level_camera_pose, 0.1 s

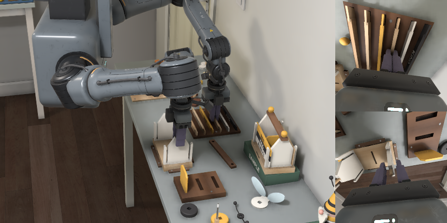R 56 1047 1489, -3 100 0, 22 1 -97, 30. L 196 1138 1769, 0 100 0, 97 0 24, 6. Base. Camera 1165, 1 53 85, 100 -2 0
R514762622497600500522501403030 L549785692500600500597500524006 B500500500

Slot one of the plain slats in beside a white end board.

R514761622497600500522501403026 L549784692500600500597500524000
